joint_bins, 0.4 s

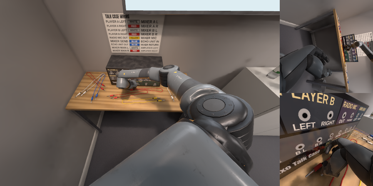R joints 58 40 -75 60 -145 77 -33, 657 -286 836, 40 -1 -92, -6 -100 -2, 12, tips 17 27 108, 26 66 109, 6 44 75, -13 40 67. L joints -53 24 -25 74 -28 68 129, 85 146 786, 21 -96 19, -87 -9 49, 24, tips 16 -27 124, 25 -67 125, 6 -67 125, -14 -67 121. Torso joints 743. Base. Head -32 52. Camera 113 -41 1491, 52 -33 -79, -54 -84 0

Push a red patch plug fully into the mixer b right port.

128 126 128 125 127 127 128 31 128 128 128 128 128 128 128 128 128 128 128 128 128 128 128 128 128 128 128 63 128 128 128 128 128 128 128 128 128 128 128 128 128 128 128 128 128 128
